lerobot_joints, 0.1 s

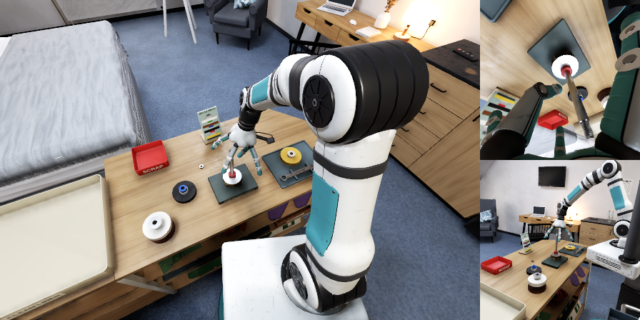R joints -11 17 115 16 50 -108, 501 142 186, -7 20 -98, -31 93 22, 124, tips 0 -7 146, 112 -36 129, 60 82 141, -60 82 141, -112 -36 129. Torso joints 724. Base. Head -5 54. Camera 15 180 821, 59 -6 -81, -9 -100 0
{"j1.pos": -11.2, "j2.pos": 17.3, "j3.pos": 115.3, "j4.pos": 16.1, "j5.pos": 50.2, "j6.pos": -107.9, "grip.pos": 79, "thumb_x.pos": 0.0, "thumb_y.pos": -7.3, "thumb_z.pos": 146.1, "index_x.pos": 111.8, "index_y.pos": -36.4, "index_z.pos": 129.0, "middle_x.pos": 59.9, "middle_y.pos": 82.1, "middle_z.pos": 140.8, "ring_x.pos": -59.8, "ring_y.pos": 82.3, "ring_z.pos": 140.9, "little_x.pos": -111.6, "little_y.pos": -36.4, "little_z.pos": 129.4, "t1.pos": 724.3, "forward.pos": 0.0, "left.pos": 0.0, "turn_left.pos": 0.0, "pan.pos": -5.4, "tilt.pos": 53.8}

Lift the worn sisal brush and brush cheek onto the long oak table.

{"j1.pos": -9.8, "j2.pos": 18.5, "j3.pos": 117.6, "j4.pos": 16.8, "j5.pos": 47.3, "j6.pos": -111.7, "grip.pos": 79, "thumb_x.pos": 0.0, "thumb_y.pos": -7.4, "thumb_z.pos": 146.2, "index_x.pos": 112.0, "index_y.pos": -36.7, "index_z.pos": 128.9, "middle_x.pos": 59.7, "middle_y.pos": 82.1, "middle_z.pos": 140.9, "ring_x.pos": -59.7, "ring_y.pos": 82.3, "ring_z.pos": 141.0, "little_x.pos": -111.5, "little_y.pos": -36.4, "little_z.pos": 129.5, "t1.pos": 724.2, "forward.pos": 0.0, "left.pos": 0.0, "turn_left.pos": 0.0, "pan.pos": -5.2, "tilt.pos": 53.9}
